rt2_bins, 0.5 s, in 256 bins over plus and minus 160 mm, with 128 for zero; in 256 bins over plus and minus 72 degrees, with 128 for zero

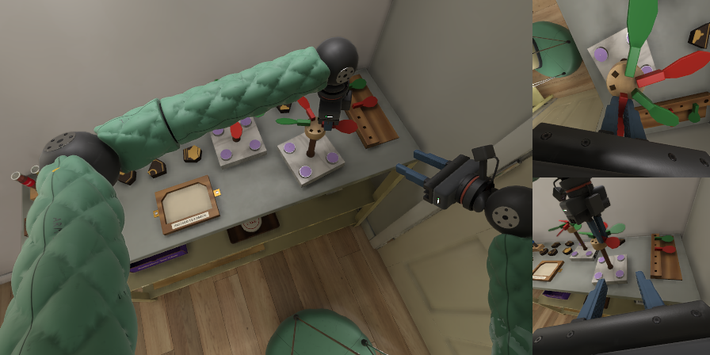R 571 -138 1102, 72 51 -47, 58 -81 0, 47. L 714 24 1060, -1 -8 -100, 98 -20 1, 10. Base. Camera 280 160 1696, 41 4 -91, -2 -100 -5

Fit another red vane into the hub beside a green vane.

0 128 128 128 128 128 128 147 143 131 128 128 128 192 254 128 128 128
